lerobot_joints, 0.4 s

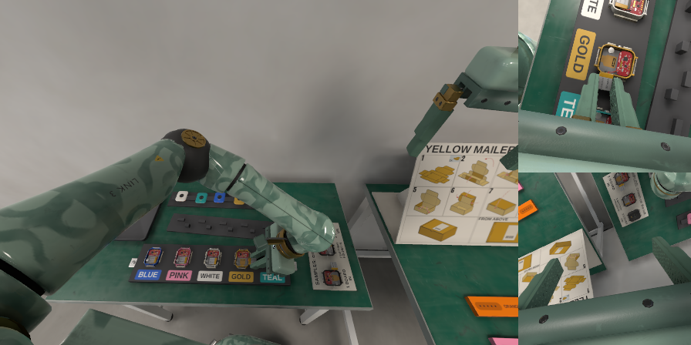R joints 129 48 -95 111 -107 124 -159, 410 -212 399, 0 0 -100, 0 100 0, 110. L joints 85 -4 -121 88 129 -115 57, 327 67 32, -14 57 -81, 97 23 -1, 16. Torso joints 329. Base. Camera 147 17 584, 66 15 -74, 22 -98 0
{"right_j1.pos": 128.6, "right_j2.pos": 48.0, "right_j3.pos": -94.8, "right_j4.pos": 110.7, "right_j5.pos": -107.0, "right_j6.pos": 124.1, "right_j7.pos": -159.2, "right_grip.pos": 100, "left_j1.pos": 85.3, "left_j2.pos": -3.5, "left_j3.pos": -120.8, "left_j4.pos": 88.4, "left_j5.pos": 128.5, "left_j6.pos": -115.4, "left_j7.pos": 56.8, "left_grip.pos": 14, "t1.pos": 328.7, "forward.pos": 0.0, "left.pos": 0.0, "turn_left.pos": 0.0}

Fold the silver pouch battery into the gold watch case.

{"right_j1.pos": 128.7, "right_j2.pos": 48.0, "right_j3.pos": -94.8, "right_j4.pos": 110.7, "right_j5.pos": -107.0, "right_j6.pos": 124.1, "right_j7.pos": -159.2, "right_grip.pos": 100, "left_j1.pos": 84.8, "left_j2.pos": 8.4, "left_j3.pos": -114.6, "left_j4.pos": 102.7, "left_j5.pos": 113.4, "left_j6.pos": -105.9, "left_j7.pos": 55.7, "left_grip.pos": 11, "t1.pos": 328.6, "forward.pos": -0.1, "left.pos": 0.1, "turn_left.pos": 0.0}
